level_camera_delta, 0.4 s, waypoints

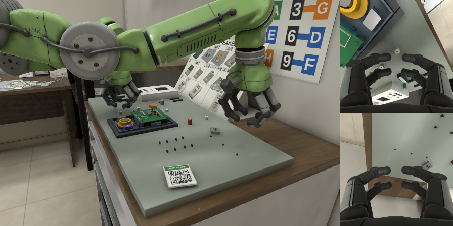R 192 220 514, 15 98 14, -67 0 74, 21, tips 18 -18 131, 18 18 131, -18 18 131, -18 -18 130. L -167 277 775, 6 98 19, -95 0 31, 20, tips 18 18 131, 18 -18 131, -18 -18 130, -18 18 131. Base. Camera 1184, 0 36 93, 100 -1 0

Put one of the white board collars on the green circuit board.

R500500501500500500501t500500500i500500500m500500501r500500500 L499505502500500500500i500499500r500500500 B500500500
